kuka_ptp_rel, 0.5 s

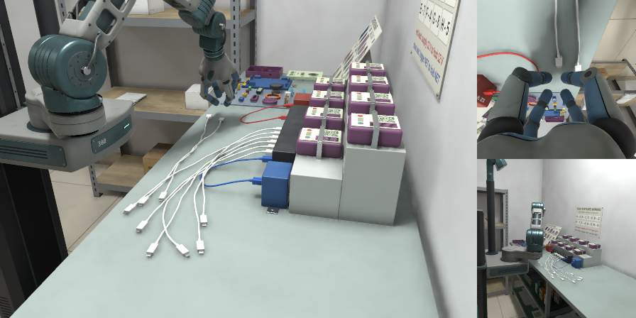R joints 39 -106 36 94 -11 27 -62, 339 401 882, -1 41 -91, -72 62 29, 30, tips 0 -25 158, 24 0 158, 0 24 158, -25 0 158. Torso joints 576. Base. Camera 743 -795 1276, -26 86 -44, 96 28 -1

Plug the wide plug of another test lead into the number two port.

PTP_REL {A1 -0.67, A2 0.10, A3 1.23, A4 -0.11, A5 -0.91, A6 -1.21, A7 -2.22}
